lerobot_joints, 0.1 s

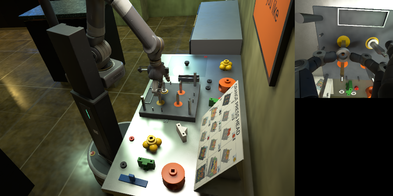R joints 80 11 -3 130 -11 45 -117, 103 -390 129, -1 0 -100, 93 37 -1, 28, tips 0 -29 158, 30 105 171, 0 23 160, -30 109 169. Torso joints 730. Base. Camera -629 -1000 863, 56 54 -63, 61 -78 -14
{"j1.pos": 80.2, "j2.pos": 11.4, "j3.pos": -3.4, "j4.pos": 129.9, "j5.pos": -11.5, "j6.pos": 45.0, "j7.pos": -117.1, "grip.pos": 19, "thumb_x.pos": 0.0, "thumb_y.pos": -28.6, "thumb_z.pos": 157.7, "index_x.pos": 30.3, "index_y.pos": 104.9, "index_z.pos": 170.6, "middle_x.pos": 0.0, "middle_y.pos": 23.2, "middle_z.pos": 159.6, "ring_x.pos": -30.3, "ring_y.pos": 109.2, "ring_z.pos": 169.1, "t1.pos": 729.9, "forward.pos": 0.0, "left.pos": 0.0, "turn_left.pos": 0.0}

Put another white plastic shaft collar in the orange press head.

{"j1.pos": 80.2, "j2.pos": 12.9, "j3.pos": -3.4, "j4.pos": 130.4, "j5.pos": -10.7, "j6.pos": 42.5, "j7.pos": -116.5, "grip.pos": 9, "thumb_x.pos": 0.0, "thumb_y.pos": -26.8, "thumb_z.pos": 156.6, "index_x.pos": 30.3, "index_y.pos": 105.0, "index_z.pos": 170.5, "middle_x.pos": 0.0, "middle_y.pos": 18.7, "middle_z.pos": 157.9, "ring_x.pos": -30.3, "ring_y.pos": 108.9, "ring_z.pos": 169.3, "t1.pos": 729.9, "forward.pos": 0.2, "left.pos": 0.0, "turn_left.pos": 0.0}
